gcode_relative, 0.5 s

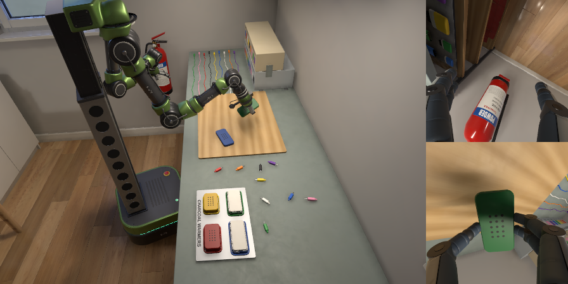R 609 -263 967, 39 42 -82, -17 91 39, 50, tips 0 -34 144, 12 34 146, -12 33 146. L 282 427 865, 33 34 -88, -94 6 -33, 126, tips 0 75 145, 12 -74 147, -12 -74 147. Base. Camera 21 -1331 1813, 25 70 -67, 92 -38 -6

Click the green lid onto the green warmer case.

T1 G91 G1 X7.1 Y-115.5 Z-1.3 A20.5 B7.9 C-50.6 S35.7
T2 G91 G1 X0.1 Y-0.3 Z0.1
